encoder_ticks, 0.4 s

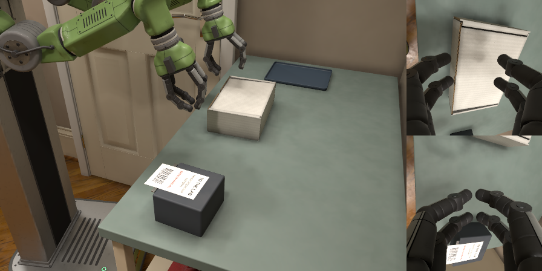R joints -4 -46 95 67 37 -116 42, 495 -175 156, 38 0 -93, 93 0 38, 4, tips 18 -10 147, 18 10 146, -18 10 147, -18 -10 147. L joints -11 -19 81 52 39 -116 -134, 562 103 133, 33 -7 -94, 94 -4 33, 61, tips 19 38 147, 18 -39 147, -18 -39 147, -18 38 146. Torso joints 747. Base. Camera 621 -980 597, -11 83 -55, 99 13 0
2003,1524,3133,2814,2472,730,2527,4,18,-10,147,18,10,146,-18,10,147,-18,-10,147,1925,1832,2971,2641,2492,732,529,61,19,38,147,18,-39,147,-18,-39,147,-18,38,146,747,0,0,2048

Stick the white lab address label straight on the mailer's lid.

2002,1518,3134,2820,2472,730,2527,4,18,-10,147,18,10,147,-18,10,147,-18,-10,147,1925,1827,2974,2645,2492,731,529,60,19,38,147,18,-38,147,-18,-39,147,-18,39,147,747,-7,4,2012
